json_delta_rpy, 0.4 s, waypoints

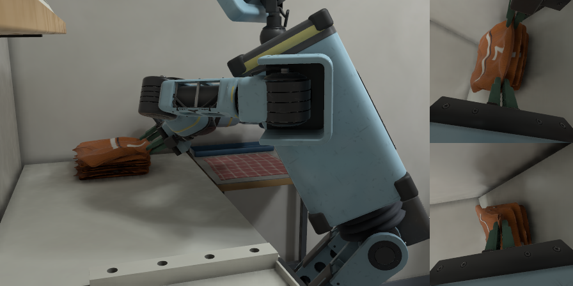R 608 -302 886, 79 25 -55, -49 -28 -83, 6. L 532 -171 887, 87 -11 -49, -50 -27 -82, 6. Base. Camera -13 1209 1251, 23 -95 -23, -97 -23 -1

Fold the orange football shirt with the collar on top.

{"right": {"position": {"x": 0.0, "y": 0.1, "z": 0.1}, "rotation": {"roll": 0.1, "pitch": -0.1, "yaw": 0.0}, "grip": 0.19}, "left": {"position": {"x": 0.2, "y": -1.0, "z": -0.1}, "rotation": {"roll": 0.1, "pitch": -0.5, "yaw": 0.0}, "grip": 0.19}}
